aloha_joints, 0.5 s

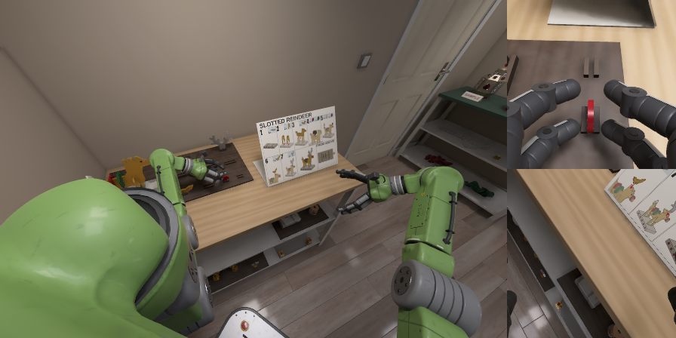R joints 1 31 45 28 102 -132 33, 624 -12 141, -9 78 -62, 89 34 29, 126, tips 18 -74 147, 18 74 147, -18 74 147, -18 -74 147. L joints 57 -2 66 38 95 -121 50, 502 477 71, 66 -45 -60, -56 -83 0, 17, tips 19 17 147, 18 -17 147, -18 -17 147, -18 17 147. Torso joints 671. Base. Head 33 45. Camera 102 45 670, 59 38 -71, 54 -84 0
[0.996, -0.040, 1.149, 0.670, 1.666, -2.118, 0.877, 0.14, 0.019, 0.017, 0.147, 0.018, -0.017, 0.147, -0.018, -0.017, 0.147, -0.018, 0.017, 0.147, 0.019, 0.544, 0.791, 0.483, 1.775, -2.304, 0.571, 1.00, 0.018, -0.074, 0.147, 0.018, 0.074, 0.147, -0.018, 0.074, 0.147, -0.018, -0.074, 0.147, 0.671, 0.000, 0.000, 0.000, 0.567, 0.786]

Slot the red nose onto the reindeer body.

[0.980, -0.025, 1.086, 0.669, 1.623, -2.054, 0.811, 0.14, 0.019, 0.017, 0.147, 0.018, -0.016, 0.147, -0.018, -0.017, 0.147, -0.018, 0.017, 0.147, 0.019, 0.544, 0.792, 0.483, 1.775, -2.305, 0.572, 1.00, 0.018, -0.074, 0.147, 0.018, 0.074, 0.147, -0.018, 0.074, 0.147, -0.018, -0.074, 0.147, 0.671, 0.000, 0.000, 0.000, 0.567, 0.786]
